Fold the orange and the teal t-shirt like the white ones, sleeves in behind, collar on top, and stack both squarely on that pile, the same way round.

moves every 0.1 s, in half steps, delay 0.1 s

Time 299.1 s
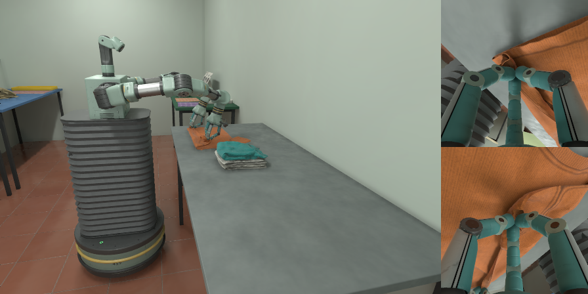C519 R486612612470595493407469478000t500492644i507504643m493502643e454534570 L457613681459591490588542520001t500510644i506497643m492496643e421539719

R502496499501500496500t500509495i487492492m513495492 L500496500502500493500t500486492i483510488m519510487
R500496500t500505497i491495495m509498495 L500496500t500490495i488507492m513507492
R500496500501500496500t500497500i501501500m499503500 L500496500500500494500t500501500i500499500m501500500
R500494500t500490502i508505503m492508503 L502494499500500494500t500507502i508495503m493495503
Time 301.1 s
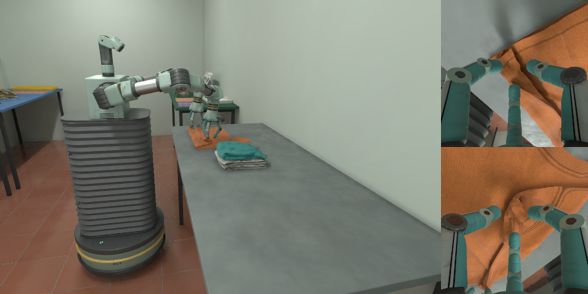C519 R487609612491600498403490478041t500471647i525514646m475514647e452527560 L459609681485599497596515522038t500527647i523487647m477487647e415534727

R491482497505500482500 L496482499503500482500i501499500m499500500
R489482497505502484500e492478482 L497480499505500482500
R491480499505500484500e491478484 L495480497505500482500
R491480497503500484500e491480484 L497480497504500480500e490482507
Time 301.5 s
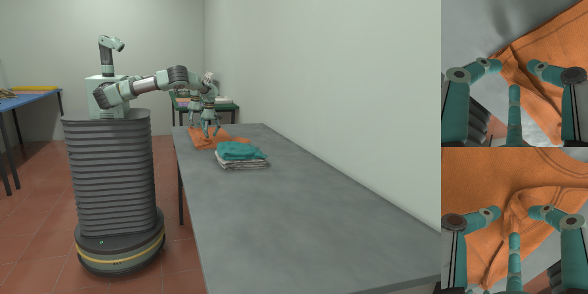C519 R486606612501600500403501478042t500471647i525514647m475514647e450523555 L459607681496600499597504522039t500527647i524486647m476487647e412532730

R491482497503500484500e493486483 L497482497503500482500
R491486499503500489500 L497486497502500487500
hold
hold
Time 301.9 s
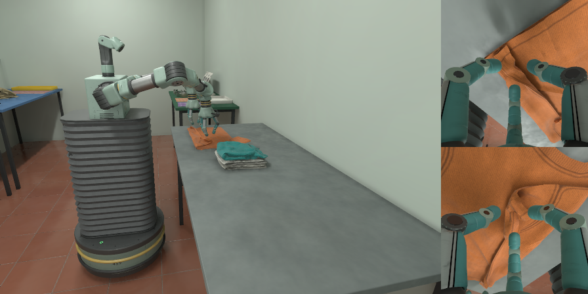C519 R485603612509600502403510478042t500471647i525514647m475514647e449519552 L459604681506600501597494522039t500527647i524486647m476487647e410529732

hold
hold
hold
R484498501502500493500 L495498477502500493500
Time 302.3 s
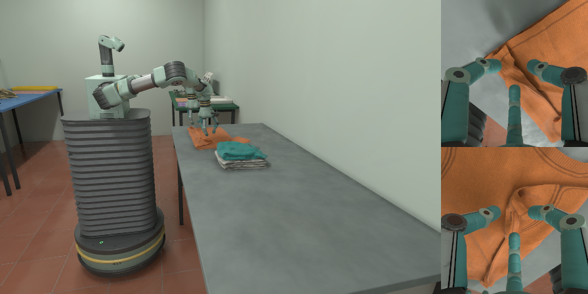C519 R485603612510599502403510478042t500471647i525514647m475514647e448519552 L459604681507600501597493522039t500527647i524486647m476487647e409529732

R472500503503500484500 L494498454503500484500
R462502506503500478500 L491500433505500477500
R459504505505500477500 L491502432507500475500
R464506505505500477500 L493504437507500475500
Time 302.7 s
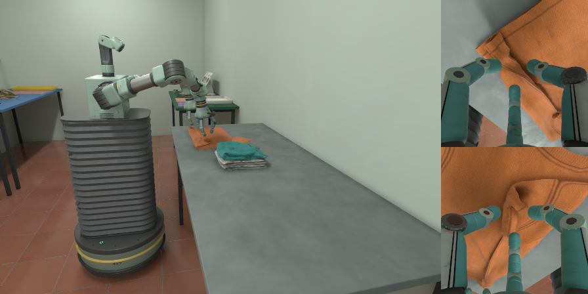C519 R481604613518598504404519478042t500471647i525514647m475514647e448518550 L458604674515599503596484522040t500527647i524486647m476487647e411529730

R468508506506500479500 L492506444505500475500
R472510505505500477500 L495508453505500475500
R475510506505500477500 L494510460505500475500
R478510505505500477500 L495510470507500475500
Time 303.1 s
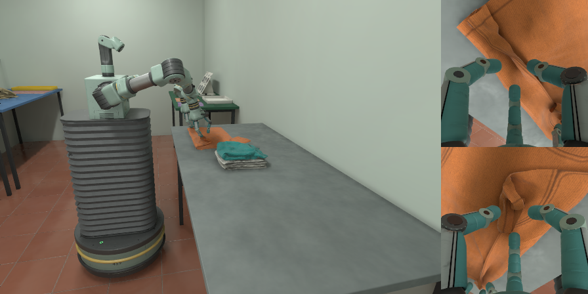C519 R476605614531595507407531479042t500471647i525514647m475514647e447517548 L458606665529595506593470521040t500527647i524486647m476487647e415529724

R485510505506500479500e503502510 L493510477505500477500
R489514504504500486500 L496512487503500484500
R494516502 L498514492501500491500
R495520504 L499518498
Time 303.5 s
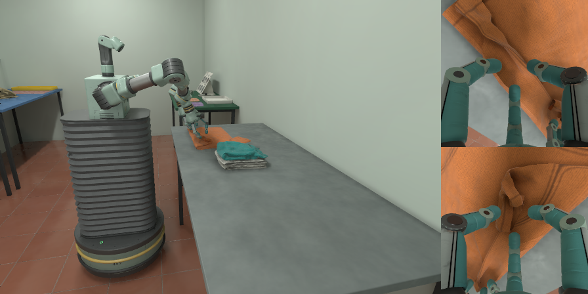C519 R474607614541591509411542480042t500471647i525514647m475514647e447516549 L458608661540591509589459520040t500527647i524486647m476487647e418530720

R499522503 L499520498
R499518503 L499518498
R498514501 L497514499
R498508501 L498506501
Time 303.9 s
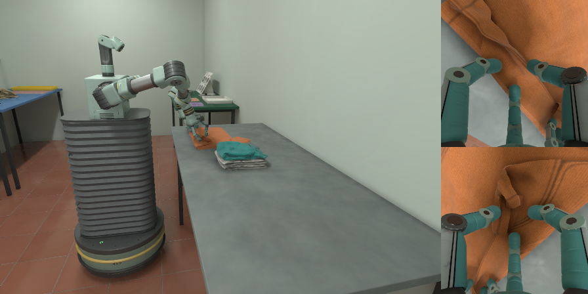C519 R475611615541591509412542480042t500471647i525514647m475514647e448519550 L458611661541591509588458520040t500527647i524486647m476487647e419532719

R503502501 L499502504
R508498504 L502498512
R514496504 L502498518
R516498505 L503498522
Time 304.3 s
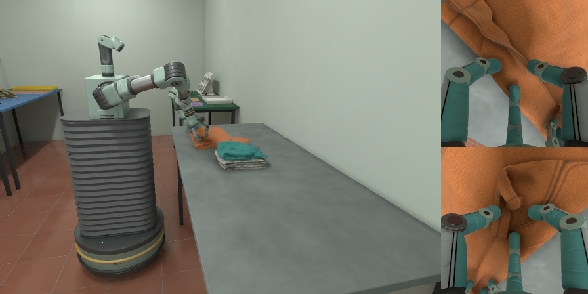C519 R475612615541591509412542480042t500471647i525514647m475514647e449520551 L458612662541591509588458520040t500527647i524486647m476487647e419533720

R523498505 L504496524
R525498507 L506496525
R530496507 L507496527
R530496507 L507498527
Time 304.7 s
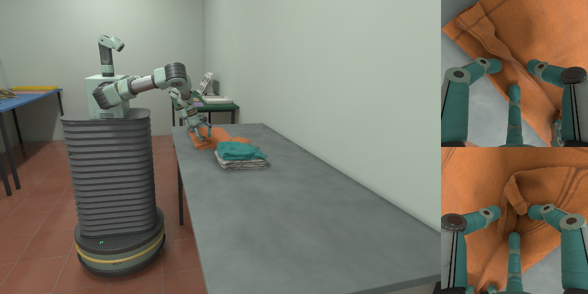C519 R479612616541591509412542480042t500471647i525514647m475514647e449521551 L459612666541591509588458520039t500527647i524486647m476487647e417533723

R532496507 L505498528
R532498507 L506498525
R532498507 L505498523
R532498507 L507498523
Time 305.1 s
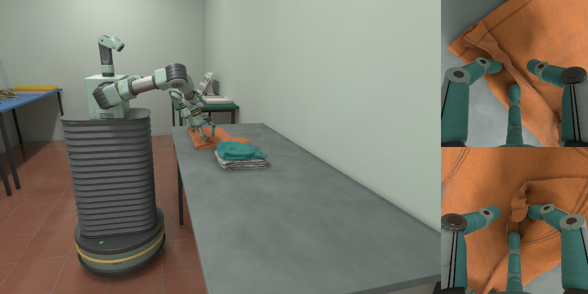C519 R485612617541591509411542480042t500471647i525514647m475514647e450522552 L461612670541591509588458520040t500527647i524486647m476487647e415533726

R529496505 L505498522
R518496505 L503498516
Re501500510
R500498500
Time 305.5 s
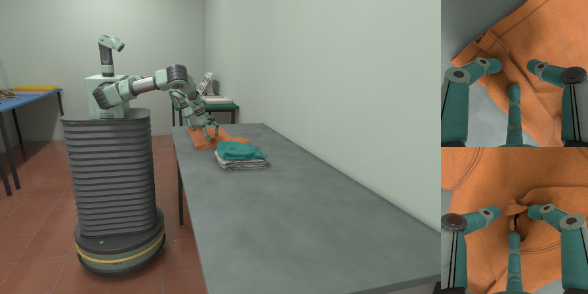C519 R490612618541591509411542480042t500471647i525514647m475514647e450523553 L462612674541591509588458520040t500527647i524486647m476487647e413534729

hold
hold
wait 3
R504498505 L496498508
R509498510 L494498514
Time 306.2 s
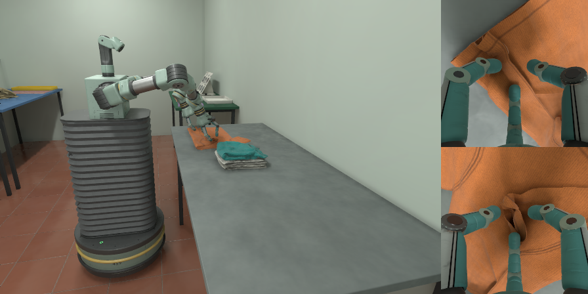C519 R490612618541591509412542480042t500471647i525514647m475514647e450523554 L462612674541591509588458520040t500527647i524486647m476487647e413534729

R515498514 L492498521
R518496515 L492498521e488498514
R517496513 L492498520e489496512
R518498511 L493496517
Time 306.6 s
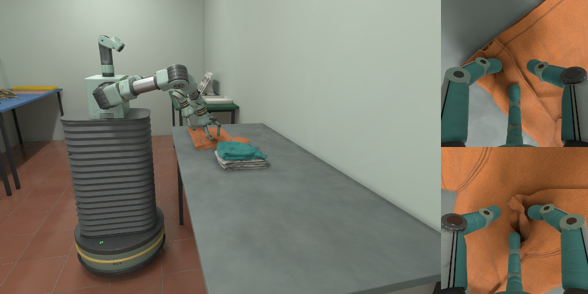C519 R492612621541591509411542480042t500471647i525514647m475514647e450523556 L461612677541591509588458520040t500527647i524486647m476487647e411534732

R520498508 L497498516
R521498508 L501498516
R523496507 L509498516
R525498507 L513496515
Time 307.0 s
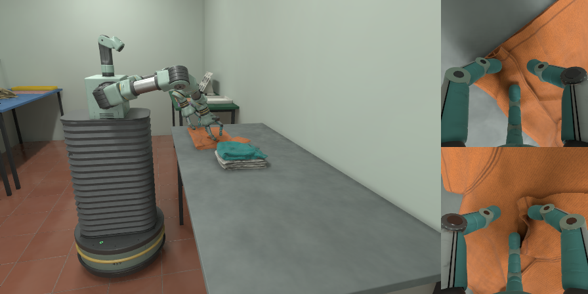C519 R496612622541591509411542480042t500471647i525514647m475514647e451524558 L461612680541591509588458520040t500527647i524486647m476487647e409533734

R525498507 L517496513
R525498507 L519496513
R525496507 L521498512
R525498507 L522498510
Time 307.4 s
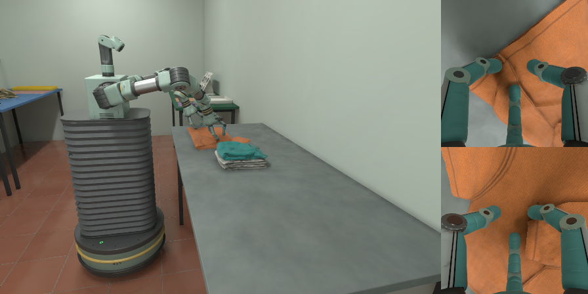C519 R501612624541591509411542480042t500471647i525514647m475514647e452526560 L464612682541591509588458520040t500527647i524486647m476487647e408534735

R523496505 L526498509
R522498503 L525498507
R518496503 L525498507
R513498502t500501500 L520496504
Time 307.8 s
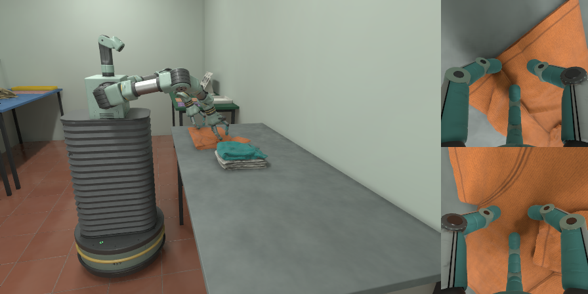C519 R505612625541591509411542480042t500471647i525514647m475514647e452527562 L468612684541591509588458520040t500527647i524486647m476487647e409534734

R511496501499504504500 L516494503497496505500
R508494499500508513500 L513492502495492510500i499501500
R508490498499512517500 L511492501493488517500
R506488494498512520500t500501500i499500500m501500500 L511490501493486519500t500499500m501500500
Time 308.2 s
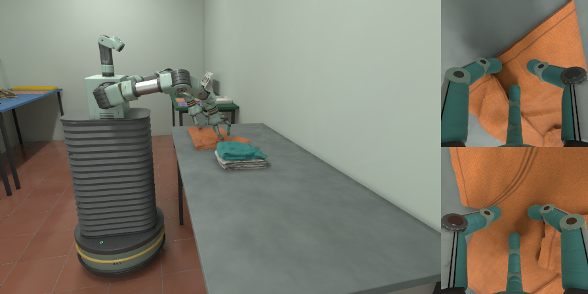C519 R507612625538592508409539482041t500472647i525514647m475514647e453528563 L471612685538592509589461523039t500527647i524486647m476487647e409534734

R508484491498512520500 L509486501493486519500
R507482489498512521500 L509482501493486517500i499501500
R506478487500514521500 L508478499491486518500i499500500
R506478486500514519500t500501500m501499500 L506478500491486518500i499501500m501501500
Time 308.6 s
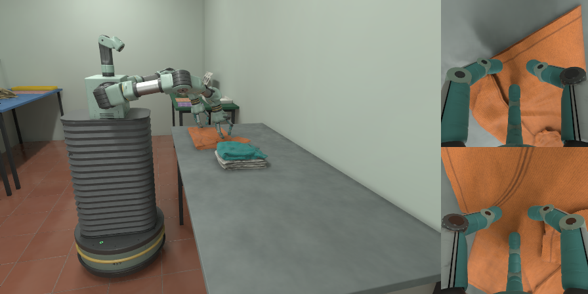C519 R508610624527596505405527488040t500472647i524514646m476514647e453529566 L473610685527596507591472532037t500526647i523487647m477487647e411534731

R505476482500514519500t500501500i499499500 L504476501492486520500t500496499i495503498m505503498
R505476482498512520500t500499500 L504476501492486520500t500499500i499501500m501501500
R504474480498512521500t500499500 L504472501492488520500t500496499i495503498m505503498
R505474482498512520500 L502474499493488517500t500501501i501499501m499499501
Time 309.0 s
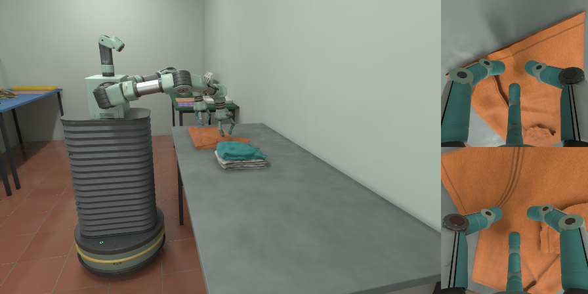C519 R509606621516599503401516496038t500473647i524514646m476514647e453529569 L474607685515599504590484541032t500524646i520489646m479488646e413532729

R502480487500508515500 L500480500495492512500
hold
hold
L497496499
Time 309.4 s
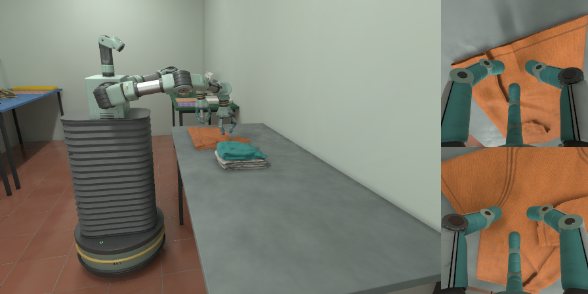C519 R510604619508600502400508500038t500472647i524513646m476514647e453530571 L474604685509600502589492545033t500525647i521488647m479488647e414531727

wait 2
B503499500
B511498501
B523497503
B534496505
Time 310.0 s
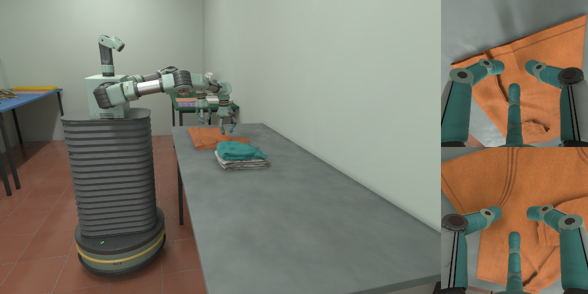C519 R511603619509600502400509500038t500472647i524513646m476514647e454530572 L475603685509600502589491545033t500525647i521488647m479488647e415531727

B542495505
B545494505
B544495505
B537495505
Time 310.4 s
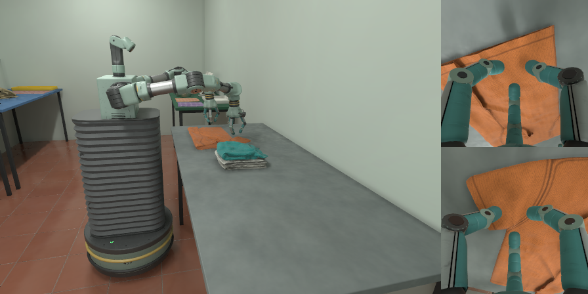C519 R527604623508600502400508499038t500472647i524513646m476514647e470531575 L490605688508600502588492546033t500525647i521488647m479488647e429531729

R491490497499500498500 B528497504
B515498502
R491492497
hold
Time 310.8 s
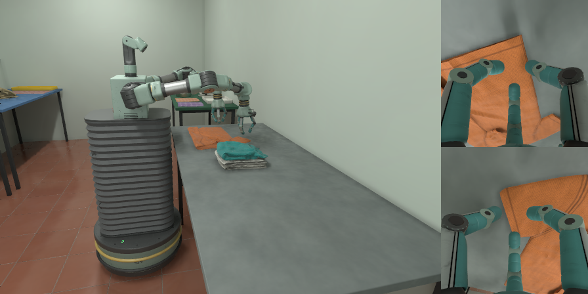C519 R539604626508600502400508498038t500472647i524513646m476514647e482529576 L501604691508600502588492547033t500525647i521488647m479488647e440531731

hold
hold
hold
hold
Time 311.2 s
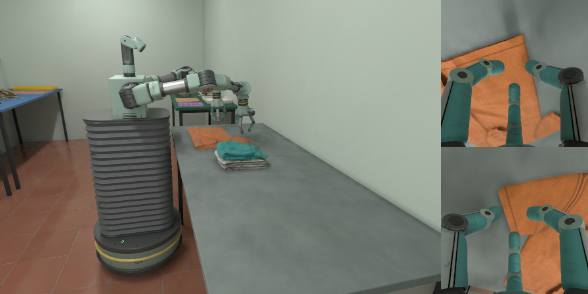C519 R537603625509600502400509498038t500472647i524513646m476514647e482529576 L500603691509600502588491547033t500525647i521488647m479488647e440531731

hold
hold
hold
hold
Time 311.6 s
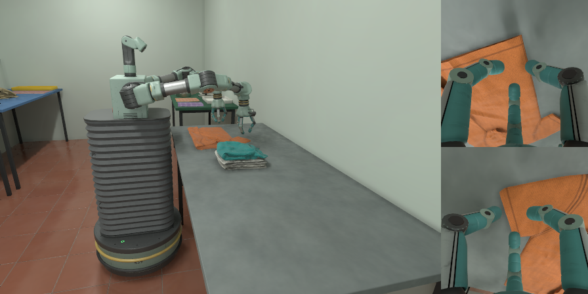C519 R538604625508600502400508498038t500472647i524513646m476514647e482530576 L501604691508600502588492547033t500525647i521488647m479488647e440531731

hold
hold
R497502497501514502500 L500502500500488500500
R496506495501526502500 L501506502499476503500
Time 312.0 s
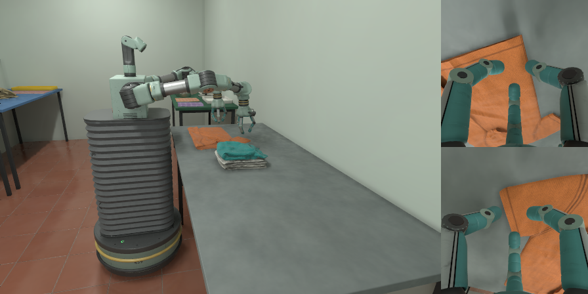C519 R538604625508600502400508498038t500472647i524513646m476514647e482530577 L501604691509600502588492547033t500525647i521488647m479488647e440531731

R496512493501538504500 L503510503497464503500
R494514494501542504500 L503512503497462503500i501499500m499500500
R496514493501542504500 L503512503497460503500
R496512493501542504500 L503514503499462503500
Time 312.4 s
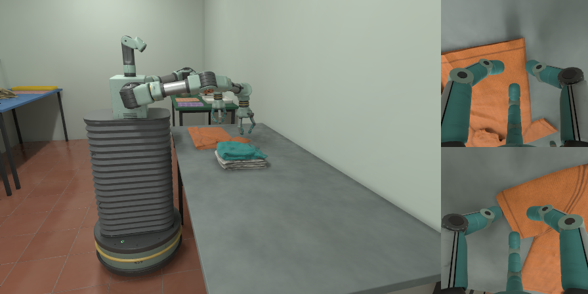C519 R538606625507600501401507515038t500472647i524513646m476514647e483531577 L502606691507600502579493561034t500525647i521488647m479488647e441533730

R496512493501542504500 L503512503499462503500
R496512495501542504500t500499500i501501500m499501500 L503512501497462503500
R494512496501542504500 L503510501497462505500
R494512496499542504500 L503512501497460505500
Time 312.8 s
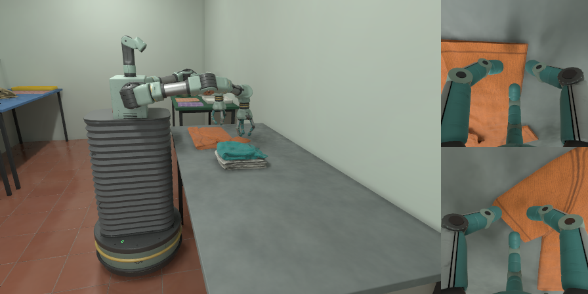C519 R538608624505600500408504539039t500472647i524513646m476514647e483533578 L502608692505600502564495577035t500525647i522487647m478488647e442535729

R496512495499542504500 L501510502499460504500
R496512495501542504500i501500500m499500500 L500510500499462503500
R497512497501542504500 L500510500497462503500
R497510497501538504500 L500512500497464503500
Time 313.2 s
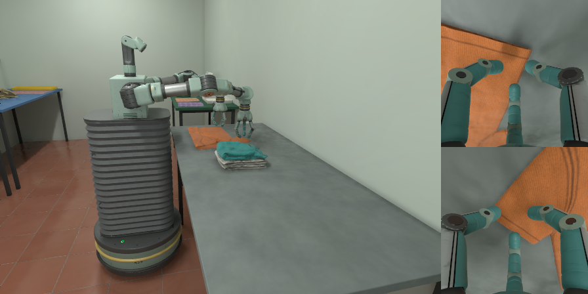C519 R538611623502600499420502560041t500471647i525514646m475514647e483535579 L503610692501600501545498589035t500525647i522487647m478488647e443537728

R497510499501528504500 L497512499499474503500
R496512499 L497512499500486500500
R496512499 L497510499
R495510497 L497510499
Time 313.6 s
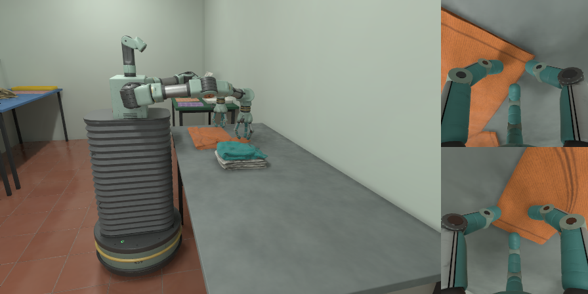C519 R538613623500600500432500573041t500471647i525514647m475514647e483537580 L503613692500600500530500595035t500525647i522487647m478488647e443539728

R497510497 L497510499
R497510497 L497510499
R497508499 L497508499
R496506499 L498506501
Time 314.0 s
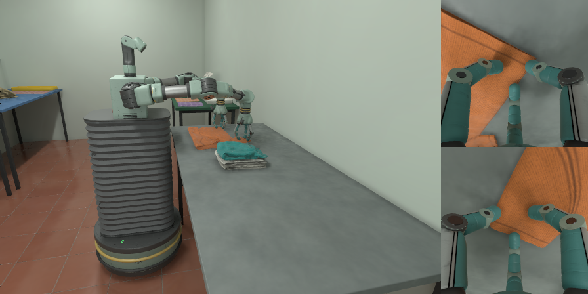C519 R537615623500600500432500573041t500471647i525514647m475514647e483538580 L503615692500600500530500596035t500525647i522487647m478488647e444541728

R496504499 L498504501
R496504499 L497504499
Lt500501500i501500500
L497502499
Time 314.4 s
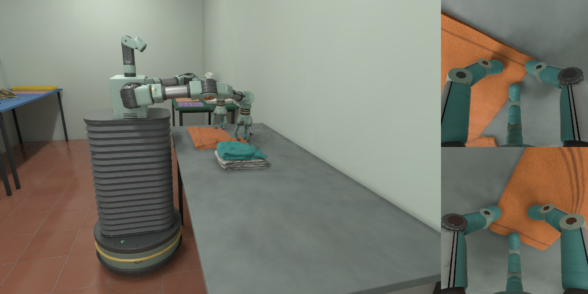C519 R537616623500600500432500573041t500471647i525514646m475514647e484539580 L503616692500600500530500596035t500525647i522487647m478488647e444541728

Ri500501500m500501500 Lm499499500
Lt500501499
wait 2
Ri500501501
Rt500502500i498500501m502500501 Lt500498501i500501501m501500501
Rt500506498i494497498m506497498 Lt500497499i495503498m506503498
Rt500511496i487493495m513492495 Lt500490496i487508494m514508494
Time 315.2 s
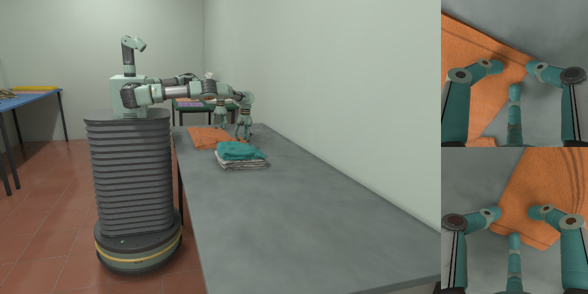C519 R537616623500600500432500573040t500472647i524514647m476514647e484540580 L503616692500600500530500596034t500525646i522487646m478488647e444542728

Rt500513495i484491493m516491493 Lt500486494i481511490m519511490
Rt500507498i491495497m509495497 Lt500491496i488507494m512507494
Rt500502500i497498500m502499500 Lt500496499i494503498m505503498
Rt500499502i502501502m497501502 Lt500501502i499499502m500499502
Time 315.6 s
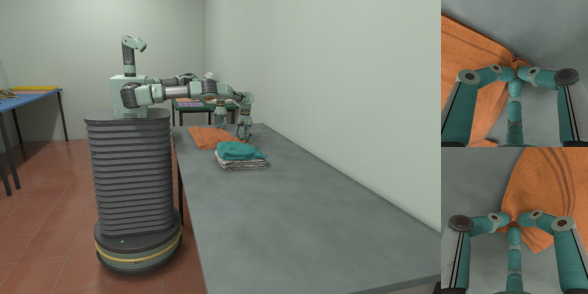C519 R537617624500600500432500573011t500484642i511507642m489506641e484540580 L503617692500600500530500596005t500513641i508496640m492496640e444542728

Rt500498502i503502503m496502503 Lt500503503i502498503m498498503
R497498497t500498502i504502502 Lt500501502i501499502m499499502
Rt500498501i504502502m497502502 Li501499502m499499502
Rt500497501i504502502m496503502 Lm501500500
Rt500501500i499499500m501500500 Lt500499500i499500500m501500500
Rt500504499i494496498m505497498 Lt500500501i500500501m500500501
Rt500508498i490494496m509494496 Lt500501501i502499501m498499501
